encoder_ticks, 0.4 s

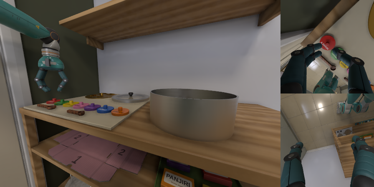R joints 128 128 -57 135 133 -111 -44, 247 -363 221, 0 1 -100, 0 100 1, 126, tips 0 -75 146, 12 74 147, -12 74 147. L joints 97 131 -86 92 -70 81 -50, 304 655 77, -4 3 -100, 84 -54 -5, 28, tips 0 23 145, 12 -22 147, -12 -22 147. Torso joints 360. Base. Head 34 9. Camera 169 52 121, 82 56 -15, 57 -83 0
3505,3508,1401,3585,3567,783,1544,126,0,-75,146,12,74,147,-12,74,147,3152,3536,1072,3091,1257,2973,1480,28,0,23,145,12,-22,147,-12,-22,147,360,0,0,2048,2440,2145

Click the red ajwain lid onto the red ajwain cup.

3505,3507,1401,3585,3567,783,1544,126,0,-75,146,12,74,147,-12,74,147,3144,3529,1052,3100,1258,2940,1485,21,0,18,144,12,-17,146,-12,-18,146,360,0,0,2048,2439,2146
